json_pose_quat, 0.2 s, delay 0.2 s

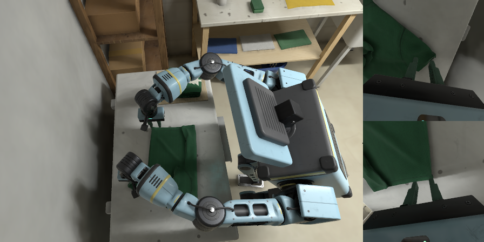R 639 -120 903, -7 0 -100, 100 5 -7, 29. L 698 150 909, 9 0 -100, 99 5 9, 29. Base. Camera 467 416 1940, 4 -47 -88, -100 -4 -3
{"right": {"position": [0.639, -0.120, 0.903], "rotation": [0.023, -0.688, -0.725, 0.024], "gripper": 0.029}, "left": {"position": [0.698, 0.150, 0.909], "rotation": [0.033, 0.688, 0.724, 0.033], "gripper": 0.029}, "base": [0.000, 0.000, 0.000]}

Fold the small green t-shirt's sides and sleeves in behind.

{"right": {"position": [0.658, -0.119, 0.886], "rotation": [0.008, -0.688, -0.726, 0.005], "gripper": 0.033}, "left": {"position": [0.729, 0.157, 0.897], "rotation": [0.057, 0.687, 0.722, 0.059], "gripper": 0.034}}
